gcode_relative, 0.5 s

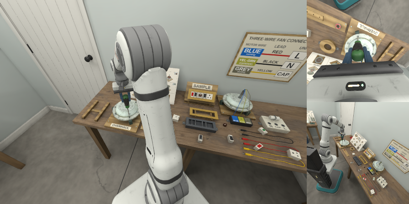R 540 -75 218, 1 0 -100, 35 94 1, 31. Base. Head -35 43. Camera -9 103 706, 60 -42 -68, -57 -82 0

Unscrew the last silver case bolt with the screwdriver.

G91 G1 X-0.7 Y-0.4 Z11.1 A0.0 B0.0 C-18.2 S21.7
